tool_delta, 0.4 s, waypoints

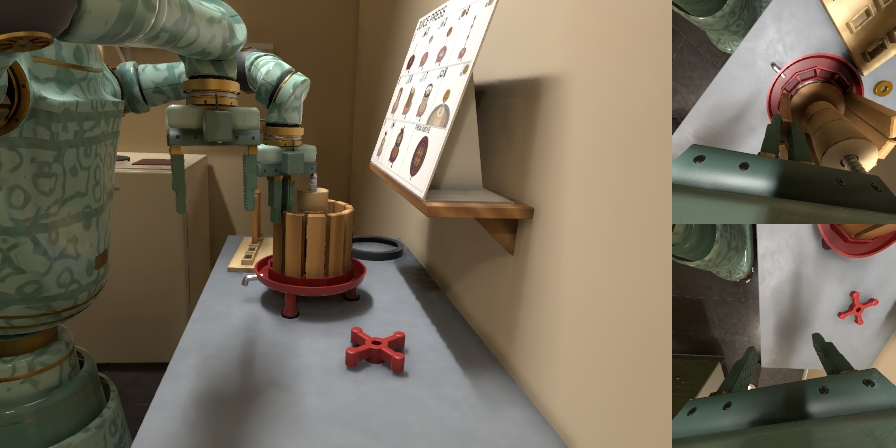R -151 132 612, 5 99 -11, 92 0 39, 76. L -87 192 805, 0 100 -1, 79 1 61, 11. Base. Camera 362, 1 24 97, 100 -4 0

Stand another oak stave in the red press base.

R500500500 L501500501500500500520 B500500500
